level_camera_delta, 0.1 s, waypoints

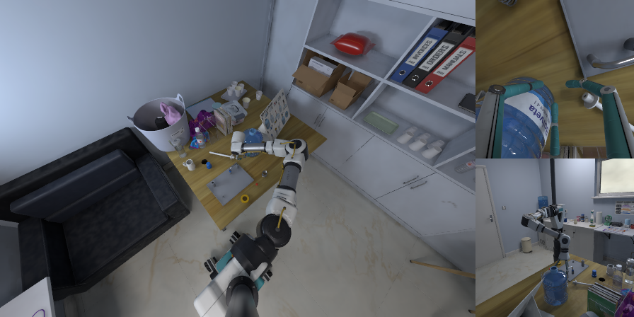R 42 1047 692, 14 97 21, -97 10 21, 51, tips 0 -32 200, 28 16 200, -28 16 200. Base. Head -43 57. Camera 1121, 0 85 53, 100 0 0

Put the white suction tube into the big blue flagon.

R486491499499498500499t500500500i500500500m500500500 B500501500
